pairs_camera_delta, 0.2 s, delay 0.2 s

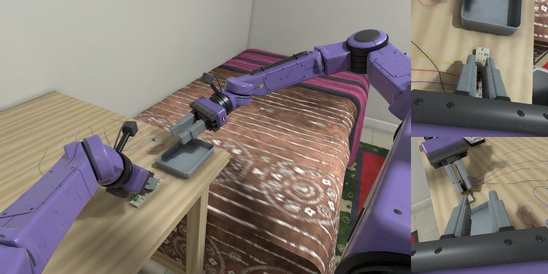R -65 -7 727, -75 58 -32, -62 -46 63, 30. L -133 104 668, 29 30 91, 87 32 -39, 15. Camera 486, 5 -84 -54

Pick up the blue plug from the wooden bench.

R: position x=-65 y=-33 z=+75 rotation rx=+10.8 ry=+3.3 rz=-12.4 | L: position x=-4 y=-14 z=-10 rotation rx=+2.1 ry=+1.2 rz=-1.1 grip=+11
